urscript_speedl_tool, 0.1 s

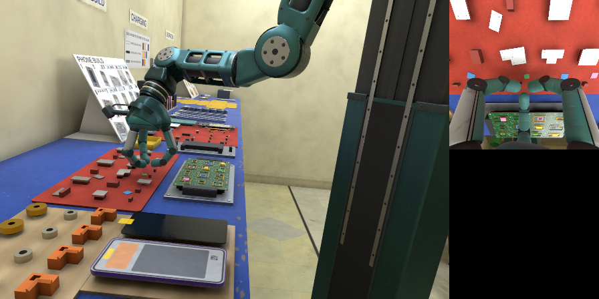R -159 233 681, 1 100 0, 54 0 84, 14, tips 0 -15 137, 13 8 137, -13 8 137. Base. Camera 262, 2 25 97, 100 -9 0

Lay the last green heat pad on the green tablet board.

speedl(in_tool([0.022, -0.004, 0.019, 0.00, 0.00, 0.00]), a=5)
rq_move(232)
set_thumb([0.000, 0.000, 0.000])
set_index([0.000, 0.000, 0.000])
set_middle([0.000, 0.000, 0.000])
set_base([0.000, 0.000, 0.00])
